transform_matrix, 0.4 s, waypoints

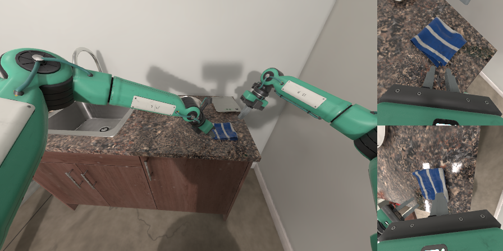R 686 -310 1008, 1 41 -91, -4 -91 -41, 0. L 625 -146 959, 26 -52 -82, -87 -49 4, 25. Camera 143 -8 1381, 79 -5 -61, -7 -100 0
right matrix: 0.999 -0.037 0.011 0.686 -0.039 -0.909 0.414 -0.310 -0.005 -0.415 -0.910 1.008; gripper: 0.000
left matrix: 0.424 -0.869 0.255 0.625 -0.698 -0.493 -0.519 -0.146 0.577 0.042 -0.816 0.959; gripper: 0.025

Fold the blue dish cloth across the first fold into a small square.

right matrix: 0.999 -0.037 0.011 0.687 -0.039 -0.909 0.414 -0.309 -0.005 -0.414 -0.910 1.008
left matrix: 0.680 -0.560 0.473 0.634 -0.455 -0.828 -0.328 -0.170 0.575 0.008 -0.818 0.956; gripper: 0.029
